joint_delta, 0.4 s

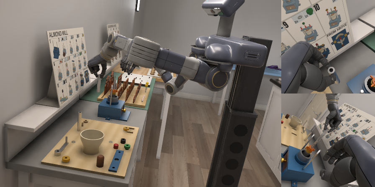R joints 58 48 -28 84 98 -102 -58, 471 -283 217, 22 48 -85, 31 79 53, 20, tips 15 30 124, 21 64 125, 4 64 125, -12 65 122, -28 67 109. L joints 24 103 -92 82 86 -52 58, 579 -25 232, -8 -33 -94, -98 21 0, 3, tips 15 -33 124, 16 -58 125, 7 -45 63, -10 -42 56, -22 -42 51. Torso joints 589. Base. Camera 272 1210 549, 7 -95 -29, -99 -11 13

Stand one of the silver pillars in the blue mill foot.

R500500500500500500500501t500500500i500500499m500501499r500500500l500501500 L366532548381575437402497t501489497i502511496m500500500r500500500l500500500 B500500500
